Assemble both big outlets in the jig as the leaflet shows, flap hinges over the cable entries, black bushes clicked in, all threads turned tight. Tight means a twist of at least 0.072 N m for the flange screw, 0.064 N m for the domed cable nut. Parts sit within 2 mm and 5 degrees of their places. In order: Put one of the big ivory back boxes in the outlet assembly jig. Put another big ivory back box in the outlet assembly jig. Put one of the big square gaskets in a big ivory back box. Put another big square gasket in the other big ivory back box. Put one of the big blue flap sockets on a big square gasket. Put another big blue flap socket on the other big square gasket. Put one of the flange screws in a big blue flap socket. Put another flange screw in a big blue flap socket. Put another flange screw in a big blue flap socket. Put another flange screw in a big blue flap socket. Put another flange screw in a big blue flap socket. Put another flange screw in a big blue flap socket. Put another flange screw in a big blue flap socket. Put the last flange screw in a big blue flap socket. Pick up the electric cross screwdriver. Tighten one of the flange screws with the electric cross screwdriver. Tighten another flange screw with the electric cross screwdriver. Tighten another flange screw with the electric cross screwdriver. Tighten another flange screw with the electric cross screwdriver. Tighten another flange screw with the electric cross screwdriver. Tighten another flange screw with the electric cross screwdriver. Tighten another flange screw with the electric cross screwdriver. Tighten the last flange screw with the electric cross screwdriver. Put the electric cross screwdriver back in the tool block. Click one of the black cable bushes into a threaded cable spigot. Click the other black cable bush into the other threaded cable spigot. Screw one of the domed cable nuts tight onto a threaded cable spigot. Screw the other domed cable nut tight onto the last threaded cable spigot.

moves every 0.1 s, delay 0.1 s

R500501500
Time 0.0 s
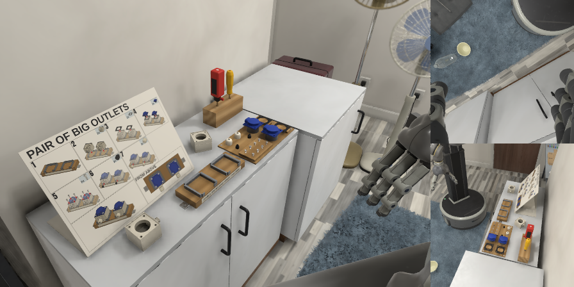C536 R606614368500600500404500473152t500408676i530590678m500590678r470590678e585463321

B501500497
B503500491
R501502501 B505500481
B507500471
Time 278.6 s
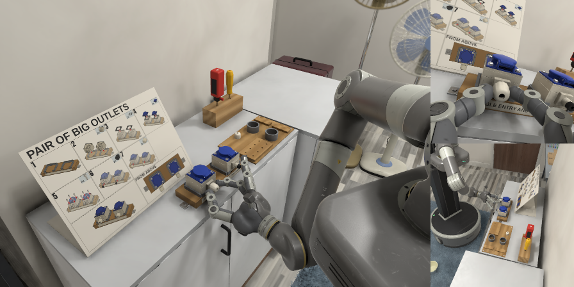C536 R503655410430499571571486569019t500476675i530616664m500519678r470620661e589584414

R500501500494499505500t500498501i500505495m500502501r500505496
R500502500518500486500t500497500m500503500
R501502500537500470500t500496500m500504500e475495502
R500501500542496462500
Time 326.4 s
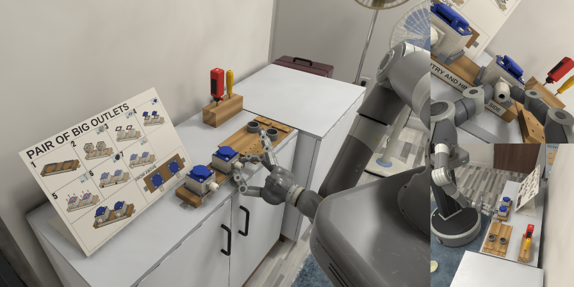C536 R522655435425499566557448564021t500475676i530624658m500520678r470624657e612569414

R500501499475503522500t500502499i500501499m500498499r500501500
R500501499495500505500t500498500i500505496m500502500r500505496
R501501500518498485500t500497500m500504500
R501501501536496469500t500497500m500503500e471479514
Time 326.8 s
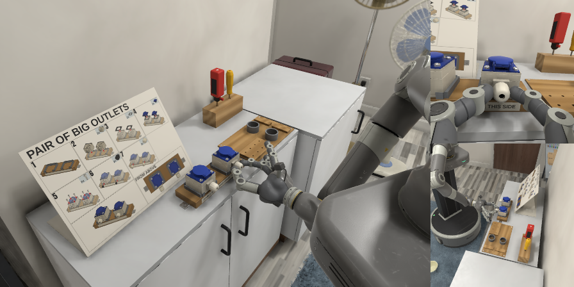C536 R522655434428500570570495572022t500475675i530622659m500520678r470622659e621574410

R500501501542495462500
R499501501539496463500t500504500m500496500
R500500501524498477500
R500501500505499496500m500495500
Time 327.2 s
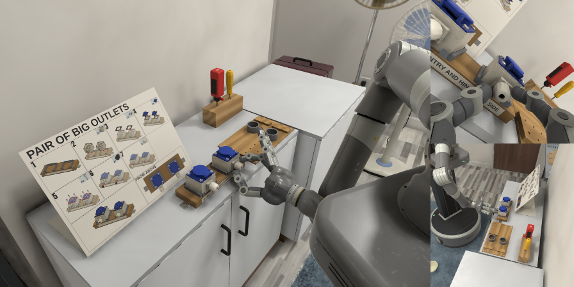C536 R522655434423500564544426552026t500473676i530625657m500522678r470624657e607566415

R500502500483502516500t500501500m500499500e515506496
R500502500465504532500t500503499i500499501m500493498r500499501
R500501500458505538500t500507497i500495504m500488495r500495504e536517487
R500501500460505535500t500509497i500491508m500485494r500492507
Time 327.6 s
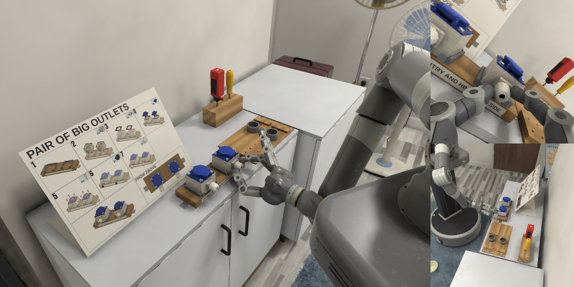C536 R522655435425499566557448564022t500476676i530624657m500520679r470624657e612569414

R499501499475503521500r500493506
R500501499492501507500t500509497i500492506m500485494r500492506
Ri500492506r500491506
Ri500492505r500493505
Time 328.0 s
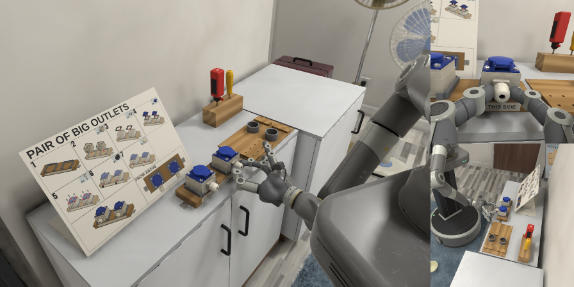C536 R522655434429500570570497571019t500476675i530615665m500519678r470616665e621574410

Rt500507498i500495503m500489496r500496503
R500501500500500501500t500502500i500502499m500496499r500501499
R501502500503499498500t500499500i500506496m500501500r500504497
R501502500519497484500t500498500m500502500
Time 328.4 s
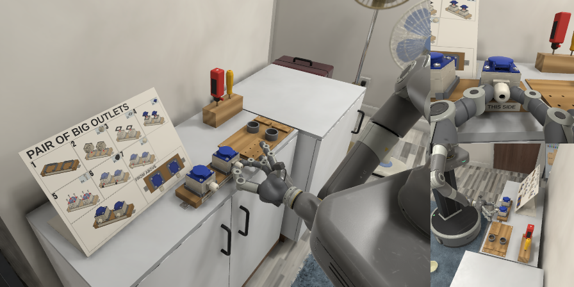C536 R522655434428500570570497572020t500476675i530609669m500519678r470609669e621574410

R501501501535496469500t500497500m500502500e471481513
R500501501542496463500
R499500501540496464500t500499500i500515488m500495500r500512490
R500500500524498478500
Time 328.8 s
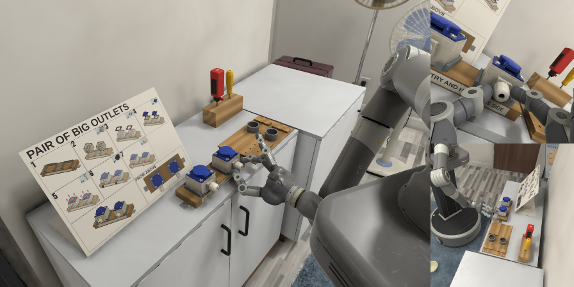C536 R522655435424498565553441561025t500473676i530610669m500522678r470613666e611569414

R500501500504500496500m500494500e493490503
R500502500482502516500t500503499m500495498r500503498
R499502500465504531500t500509497i500498501m500487494r500495504
R500502499458505538500t500514495i500493506m500479490r500493506
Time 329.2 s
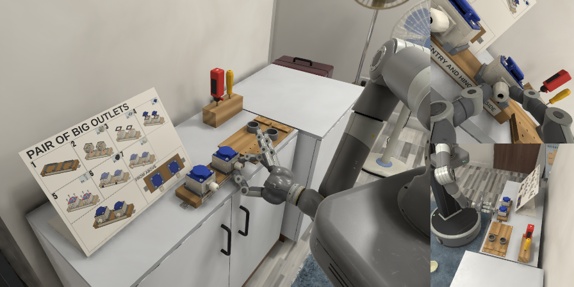C536 R522655435423499564547431555022t500473676i530624658m500519679r470625657e608567415

R500502499460505536500t500511497i500494505m500483493r500496504e532514487
R500501499475503522500t500503499i500501499m500495498r500502498
R500501499495500505500t500498501i500505496m500502501r500505496
R501501499518497485500t500496500m500503500
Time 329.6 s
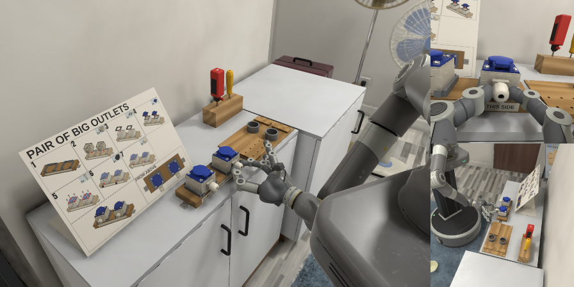C536 R522655435429500570570496571019t500475675i530619662m500518678r470620661e620574410

R501501500536495469500t500496500m500502500
R500501501542495462500t500497500e465476514
R500500501540496464500t500503501i500501499m500495500r500500499
R499500500524498478500m500494500
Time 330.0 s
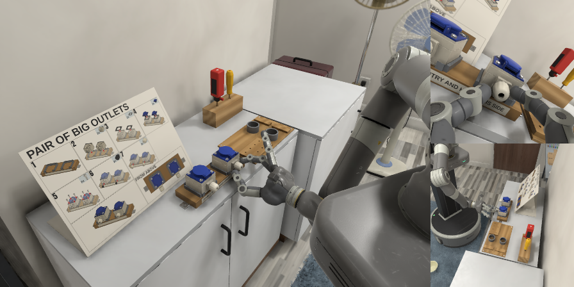C536 R522655435424498565553441561026t500472675i530624658m500521678r470624657e611569414

R499501500504500496500m500494500
R500502500482502516500t500501500m500497499e515505496
R499502500465504532500t500505498i500498502m500489495r500503497
R499502500458505537500t500511496i500494505m500480491r500500499e535515488
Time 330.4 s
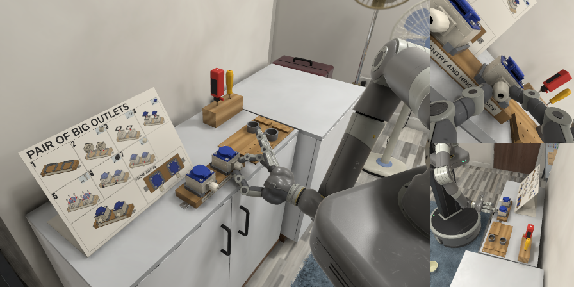C536 R522655435423499564547431555022t500474676i530625657m500519679r470620661e608567415

R499501499460505535500m500482493r500499501
R499501499476503522500t500503500i500500499m500495499r500501499
R500501499495500505500t500498501i500505496m500502501r500504497
R500501500518497484500t500496501m500503500e484487508
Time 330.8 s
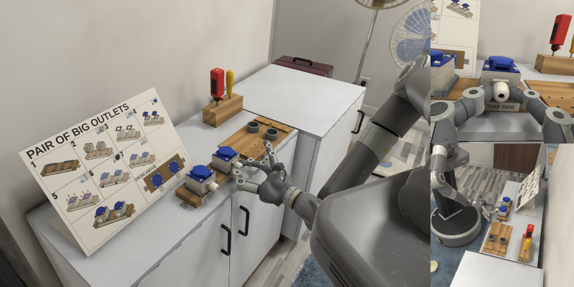C536 R522655435429499570570496571020t500475675i530619661m500518679r470616664e621575410

R501501501536496469500t500495500m500504500
R500501501542495462500t500495500
R500500501540496464500t500506500m500493499r500506495e463474513
R500500500524498478500t500506500
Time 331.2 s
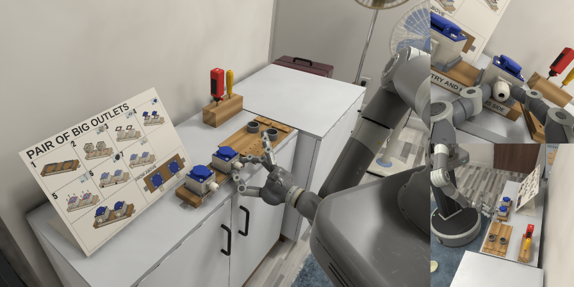C536 R522655435424499565553441561028t500471676i530624657m500522679r470619662e611569414

R500501500504500495500
R500502501482502516500t500503499m500494498
R498503501466504532500t500508497i500497502m500485494r500499501
R498503501459505538500t500514494i500494505m500477489r500495504e535518488
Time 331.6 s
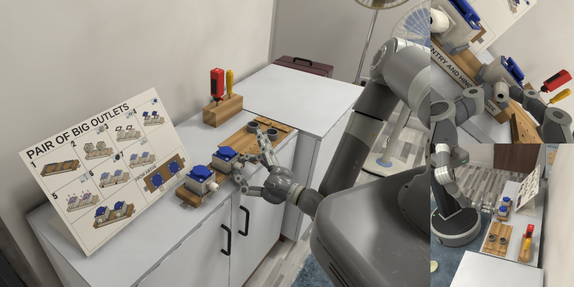C536 R522655435423499564547431556021t500474677i530624658m500519679r470623659e608567415

R498502500460505535500t500511496m500480492
R500501499475503521500t500503499i500503497m500494498r500501500
R501501499494500506500t500498501i500508493m500501501r500504496
R501501500512498490500t500496501m500503500
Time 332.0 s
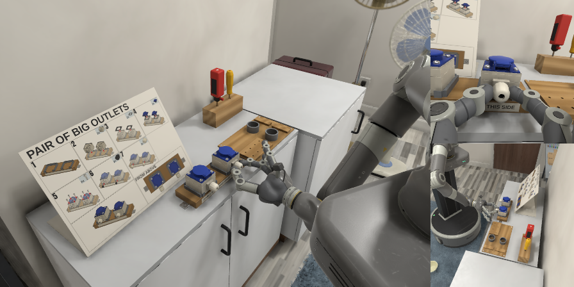C536 R522655435429500570570496571019t500476675i530616665m500518679r470619662e621574410

R501501500526497478500t500495501m500504500
R501500500531496473500t500495500m500504499e475482511
R500501500528497475500t500506500i500505496m500493499r500507494
R500501501517498485500t500506499m500493499
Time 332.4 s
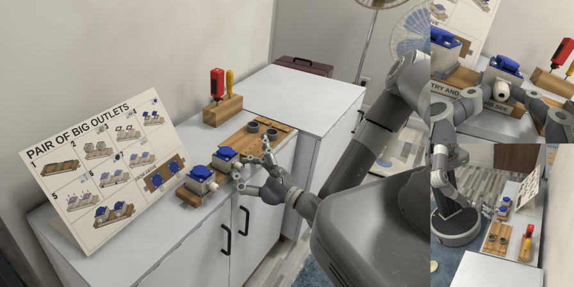C536 R522655434425498566560456567028t500471676i530620661m500522679r470617663e614571413

R500501500503500497500
R499501500487502511500t500502500m500497499
R498502501475503522500t500507498i500498501m500488496r500500499e520508493
R499503501470503526500t500513496i500494505m500480492r500496504
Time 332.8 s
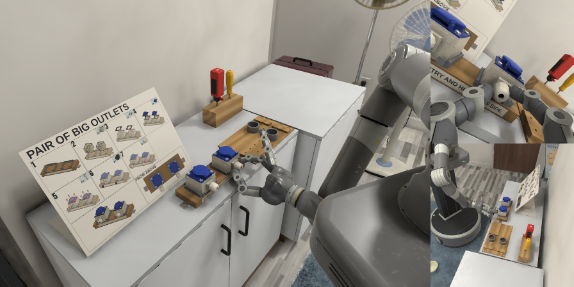C536 R522655435425498566557449564021t500475676i530625657m500519679r470623658e612570414

R499502500472503525500t500516494i500493506m500475489r500492506
R499502500483502515500i500492506r500492506
R499502501494501505500t500515494i500492506m500475488r500492506
Ri500492506r500492505e498494502
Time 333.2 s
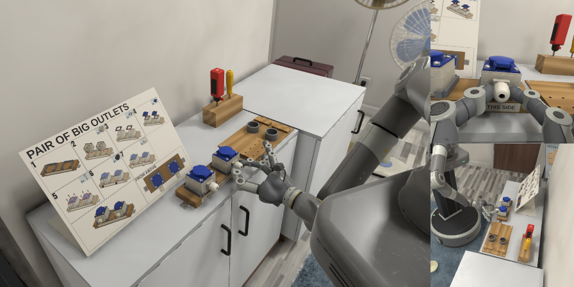C536 R522655435428499570570496572018t500477676i530617663m500518678r470615665e621575410

Ri500492505m500475489r500492505
Ri500492505r500492505
R500502500t500511496i500495503m500481492r500495503
Rt500504499i500502499m500493498r500501500
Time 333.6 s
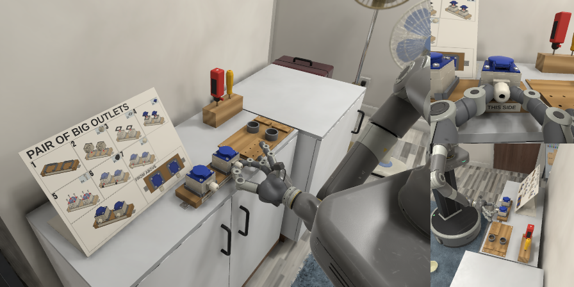C536 R522655435428499570570497572018t500477675i530607670m500518678r470606671e620575410

R501501499502500497500t500499500i500505497m500501500r500505497
R501501499513498488500t500498500i500505497m500502500r500504497
R501501500525497479500t500497500m500503500
R501501500530497474500t500497500
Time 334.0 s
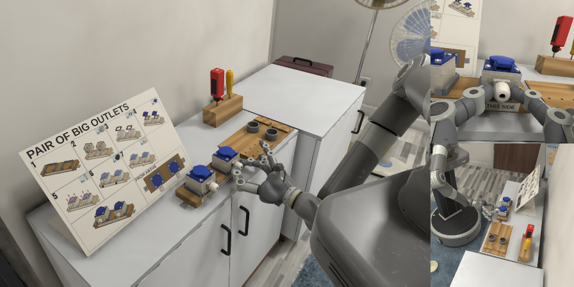C536 R522655435427499569568485572022t500475676i530610668m500521679r470608670e619573411

R501500500528497475500t500502499i500514489m500494498r500517487e477481510
R500500501517498485500t500509498i500509493m500485495r500512492
R499501501503500497500t500515496i500499500m500477491r500501499
R499502500487502511500t500515495i500492506m500476490r500492506
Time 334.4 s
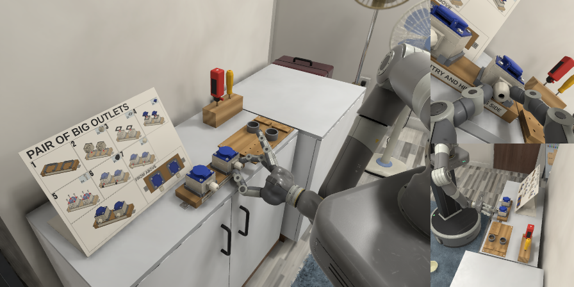C536 R522655435424498565552439560020t500475675i530619661m500519678r470619661e610569414

R499503500475503522500i500492506
R499503500470503526500i500492505r500492505e523509491
R498503500471503525500i500492505r500492505
R497502500482502516500i500492505r500492505
